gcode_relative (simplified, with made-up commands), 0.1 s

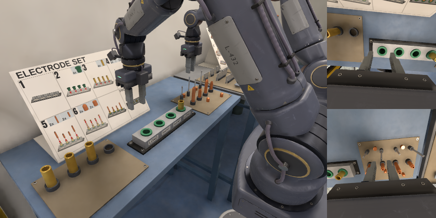R 549 -206 141, 0 0 -100, 0 -100 0, 26. L 501 192 142, 0 0 -100, 0 -100 0, 42. Base. Camera 73 574 448, 55 -67 -50, -77 -64 0

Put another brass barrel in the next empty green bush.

T1 G91 G1 X0.0 Y0.5 Z0.1
T2 G91 G1 X3.8 Y22.9 Z0.2
